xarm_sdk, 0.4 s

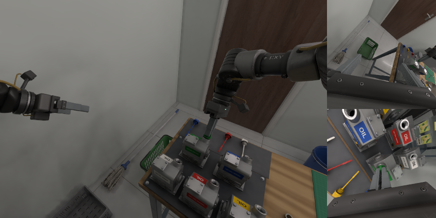R 530 -88 998, -46 20 -86, -68 54 49, 4. L 458 391 1098, 62 -42 -66, -19 -90 40, 110. Base. Camera 134 16 1428, 75 14 -64, 18 -98 0
right.set_servo_cartesian([529.7, -87.8, 998.0, 150.2, -6.5, -124.6])
right.set_gripper_position(30)
left.set_servo_cartesian([457.9, 391.4, 1097.5, 149.0, -39.4, 9.0])
left.set_gripper_position(850)
base.move(0.0, 0.0, 0.0)

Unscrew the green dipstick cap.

right.set_servo_cartesian([529.9, -87.7, 998.9, 156.8, 19.8, -75.4])
right.set_gripper_position(0)
left.set_servo_cartesian([457.9, 391.1, 1097.8, 149.0, -39.4, 9.0])
base.move(-0.1, 0.0, 0.0)
